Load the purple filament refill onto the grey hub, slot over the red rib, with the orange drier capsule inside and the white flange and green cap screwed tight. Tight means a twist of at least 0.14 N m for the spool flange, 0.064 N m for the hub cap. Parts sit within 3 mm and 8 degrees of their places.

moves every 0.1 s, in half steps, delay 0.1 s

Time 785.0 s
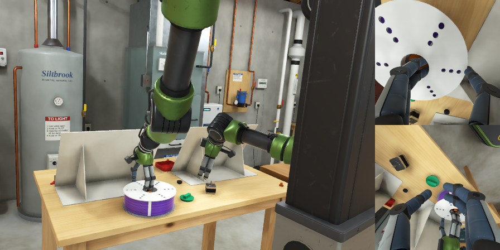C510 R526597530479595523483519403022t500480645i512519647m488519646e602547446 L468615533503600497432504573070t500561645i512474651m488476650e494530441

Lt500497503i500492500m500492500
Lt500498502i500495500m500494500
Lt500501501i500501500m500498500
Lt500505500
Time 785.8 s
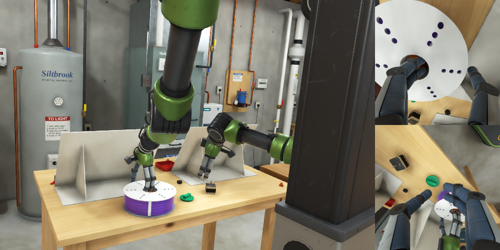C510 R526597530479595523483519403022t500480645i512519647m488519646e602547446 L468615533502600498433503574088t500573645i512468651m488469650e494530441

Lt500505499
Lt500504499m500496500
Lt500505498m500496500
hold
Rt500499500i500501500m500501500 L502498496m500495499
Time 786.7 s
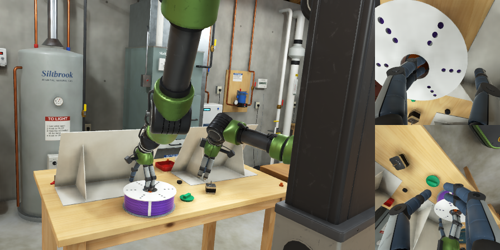C510 R525597531480595522486520403024t500479645i512520647m488520646e601547447 L468614533502600498433503574099t500583641i512468651m488466649e494531440

R454528553490440475500 L478438460520496505500i500498498m500501499
R451528558481436470500 L464436437529494510500t500499500i500495498
R452528556475440470500 L447448409538488512500m500499498
R459528547472448471500 L435458389544484515500i500498498m500500498
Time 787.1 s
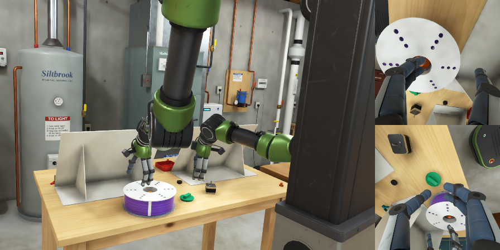C510 R518602539487599512519514403024t500479645i512520647m488520646e591548455 L465605528500600507432495573100t500583641i512467649m488465649e495538427

R471526532476462477500 L425470378539480515500
R483522521481476484500 L420476373529476514500
L417480376517474511500t500500501i500501499
R498506504 L417484380508472506500
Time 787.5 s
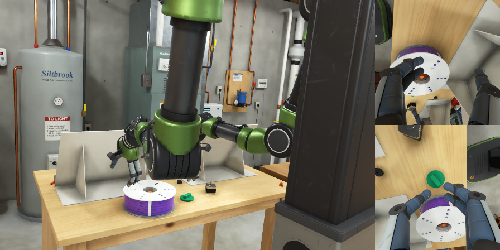C510 R512607545501600496543496410024t500479645i512520647m488520646e578546468 L453599510490595528426474562100t500582641i512465647m488466647e499547401

L421488389503474504500
L428490402499476502500
R501500498500500500500 L444494423499482502500
L461496447499488502500
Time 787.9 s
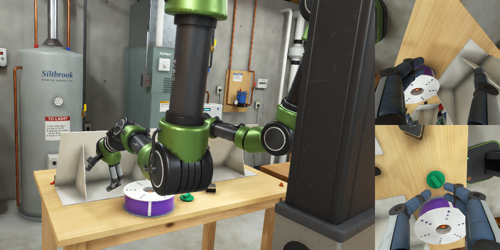C510 R512608546503600494545493411024t500479645i512520647m488520646e577546470 L439597491483594529418470549100t500582642i512466647m488466647e503548389

L479498470
L492496485499496502500
hold
L501498498
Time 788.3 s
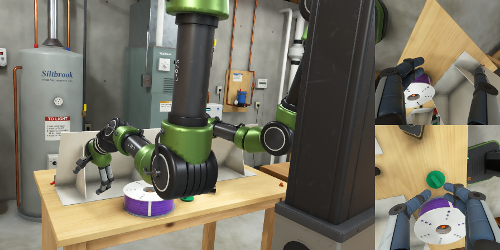C510 R512608546503600494545493411024t500479645i512520647m488520646e577546470 L434597484481594528416470545100t500582642i512466647m488466647e504548386

hold
R501498498
hold
R501500498t500497500i500503500m500503500
R501506498
R501518498
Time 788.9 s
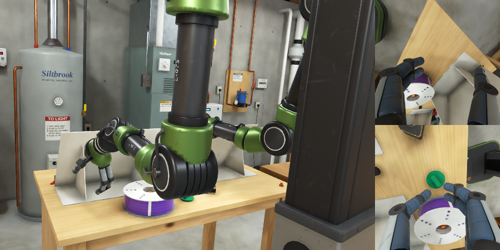C510 R512608546503600494545493411025t500478645i512521647m488521646e577546470 L434596484480594528416470544100t500582642i512466647m488466647e504548386

R501534498
R501550498
R501560498
R501562498
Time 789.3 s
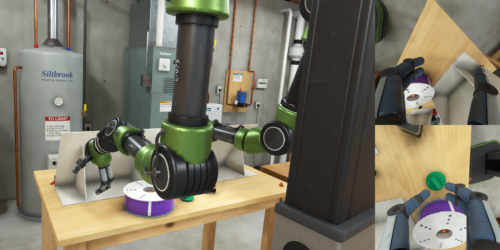C510 R512613546503600494545493411030t500476645i512523647m488523646e577546470 L434596484480594528416469544100t500582642i512466647m488466647e504548386

R501552498
R501540498
R501526498
R501518498
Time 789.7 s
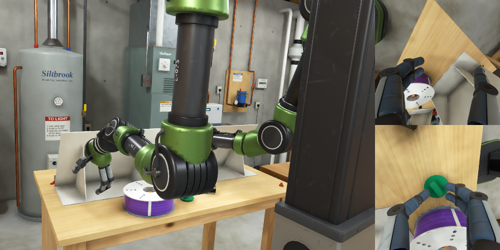C510 R512622546503600494545493411030t500476645i512523647m488523646e575545471 L434596484480594528416470544100t500582642i512466647m488466647e504548386

hold
hold
hold
hold
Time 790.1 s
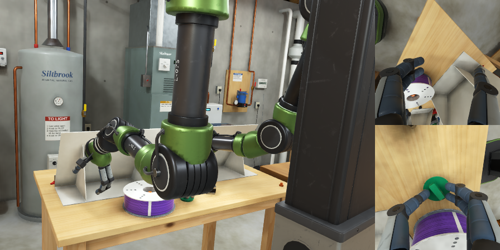C510 R512625545503600494545493411030t500476645i512523647m488523646e575545472 L434596484480594528416469544100t500582642i512466647m488466647e504548386

Rt500505500i500494500m500495500
hold
Rt500505500i500494500
Rt500505500i500494500m500495500
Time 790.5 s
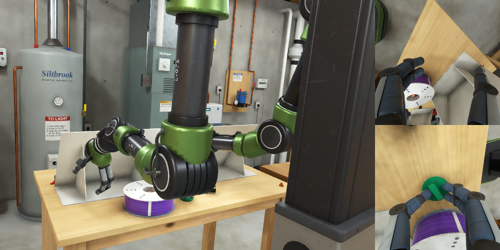C510 R512625546503600494545493411022t500480645i512518647m488519646e575545472 L434596484480594528416470544100t500582642i512466647m488466647e504548386

Rt500505500i500494500m500495500
Rt500505500i500494500m500495500
Rt500505500i500494500m500495500
Rt500501500i500497500m500499500
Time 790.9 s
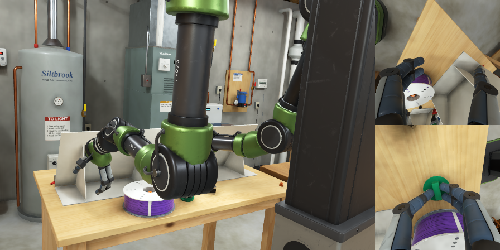C510 R512625546503600494545493411012t500485646i512512647m488515647e575545472 L434596484480594528416469544100t500582642i512466647m488466647e504548386

Rt500506497i500495497m500495498
Rt500512494i500491495m500491496
Rt500517492i500487494m500488495
Rt500515493
R500496500
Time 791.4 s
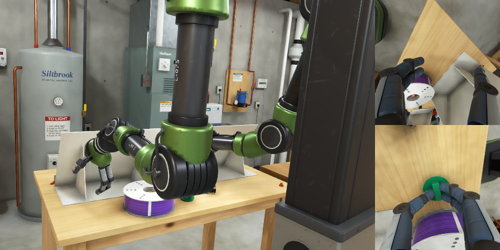C510 R512625545503600494545493411009t500487645i512511646m488514646e575545472 L434596484480594528416470544100t500582642i512466647m488466647e504548386

R501490498m500488495
R501478498t500514494
R500462496502502501500
R493446492506508505500
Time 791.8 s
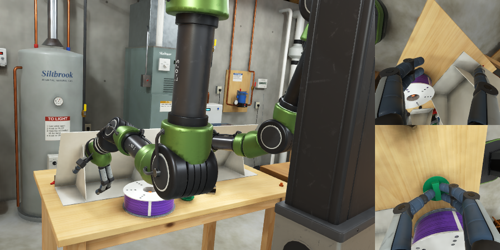C510 R512624546503600494545493411009t500487644i512511646m488514646e575545472 L434596484480594528416469544100t500582642i512466647m488466647e504548386

R483430485513518511500
R470424474518532518500
R458424463522546527500
R444430456521556530500
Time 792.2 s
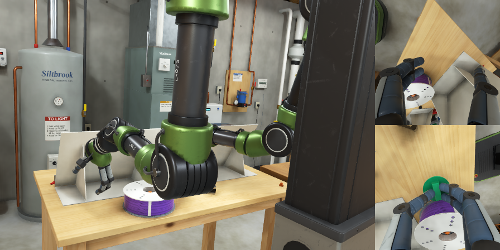C510 R509613544497600500537501407009t500487644i512511646m488514646e578546467 L434596484480594528416470544100t500582642i512466647m488466647e504548386

R434438454517564533500
R426450452506570528500
R419464453494572521500
R412478456481572511500
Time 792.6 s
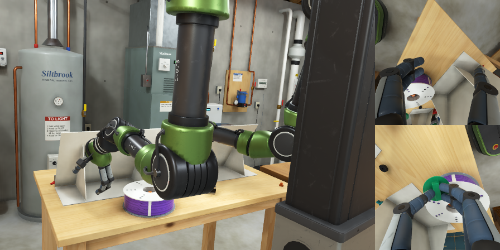C510 R499603536482598513501514401009t500487644i512511646m488514646e580547462 L434596484480594528416469544100t500582642i512466647m488466647e504548386

R413490459470570496500
R418498463466566488500
R427506468465558480500
R444512474470544480500
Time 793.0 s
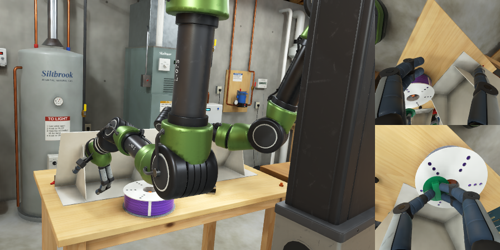C510 R484601529485599507461501408009t500487644i512511646m488514646e563542469 L434596484480594528416469544100t500582642i512466647m488466647e504548386

R462514481479530485500
R481512488487518491500
R494508495
hold
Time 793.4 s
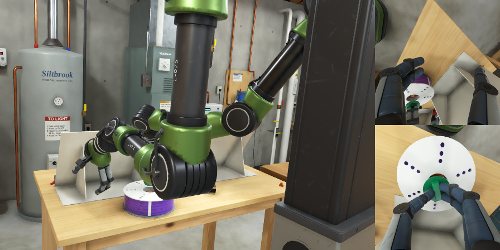C510 R476603526495600496442493419009t500487644i512511646m488514646e546534476 L434597484481594528416470544100t500582642i512466647m488466647e504548386

hold
hold
hold
hold
hold
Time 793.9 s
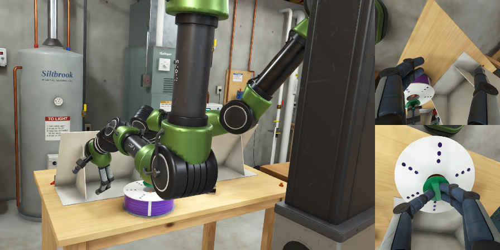C510 R476604525495600494441493420009t500487644i512511646m488514646e545533477 L434596484481594528416470544100t500582642i512466647m488466647e504548386

R504498502
hold
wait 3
R501502498
R501508498
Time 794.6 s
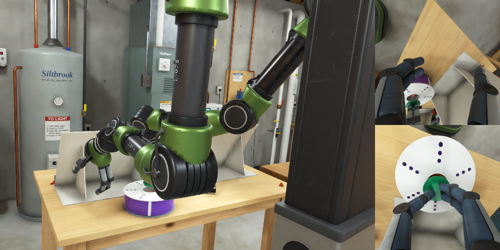C510 R476604526495600494441493420009t500487644i512511646m488514646e545533477 L434596484480594528416470544100t500582642i512466647m488466647e504548386

R501516498501504498500
R501522498501510498500
R501522498501520498500
R501520498500532500500
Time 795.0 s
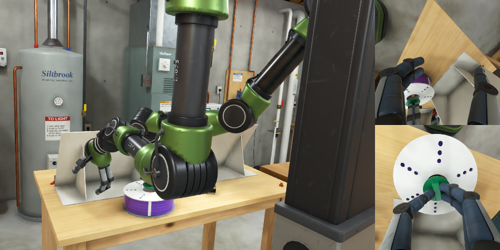C510 R476606526496600495439493421009t500487644i512511646m488514646e544532477 L434596484480594528416470544100t500582642i512466647m488466647e504548386

R503516499500552500500
R503512499500572500500
R502506501500596500500
R504506500500612500500
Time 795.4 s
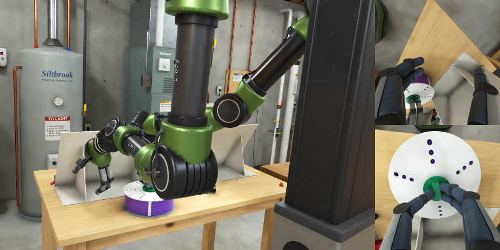C510 R476609525495600496421493439009t500487644i512512647m488514646e539528480 L434596484480594528416469544100t500582642i512466647m488466647e504548386

R504504500500624500500
R504504500500628500500
R504504500498630499500
R504504500498630499500
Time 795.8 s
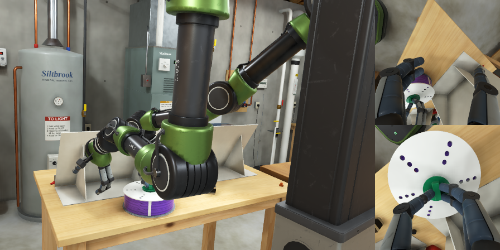C510 R476609525493600501400493502008t500487644i512511646m488513646e532520487 L434596484480594528416469544100t500582642i512466647m488466647e504548386

R504504500498630499500
R504504500500630500500
R504504500500630500500
R503504499499630502500
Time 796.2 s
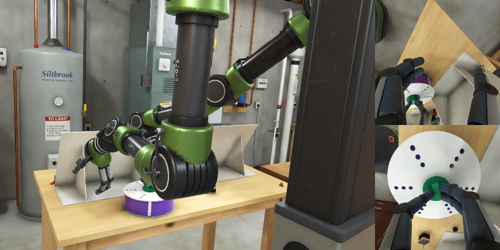C510 R476609525496600505428493569008t500486645i512511646m488513646e532517492 L434596483480594528416469544100t500582642i512466647m488466647e504548386

R503504499499630502500
R503504499499630502500
R503504499499630502500
R503504499499630502500
